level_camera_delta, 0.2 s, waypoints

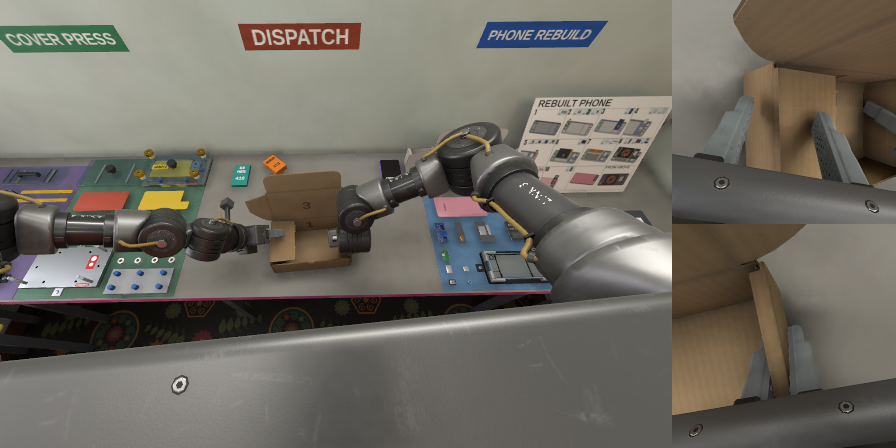R 31 710 364, -4 88 46, 100 0 9, 9. L -182 653 344, 44 77 47, 89 -43 -14, 52. Base. Head -6 60. Camera 732, 0 87 50, 100 0 0

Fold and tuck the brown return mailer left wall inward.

R500508502505500501499 L514513503500489520500 B500500500
